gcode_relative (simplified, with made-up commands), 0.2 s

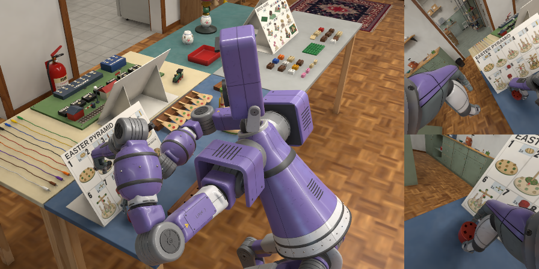R 445 225 27, -7 20 -98, 92 39 2, 31, tips 15 14 125, 15 77 126, 6 44 74, -10 40 66. L 383 359 342, 0 0 -100, -100 -4 0, 24, tips 15 -19 124, 15 -75 126, 6 -43 74, -10 -40 66. Base. Camera -348 1042 1167, 43 -69 -58, -85 -52 0

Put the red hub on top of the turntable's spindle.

T1 G91 G1 X0.0 Y0.0 Z0.0 A0.0 B0.0 C0.0 S13.7
T1 M100 (thumb) 0.5 11.7 -2.5
T1 M100 (index) 1.5 -9.1 -2.0
T1 M100 (middle) 0.0 0.0 -3.1
T1 M100 (ring) 0.0 0.0 -2.3
T2 G91 G1 X0.0 Y0.0 Z0.0 A0.0 B0.0 C0.0 S24.2
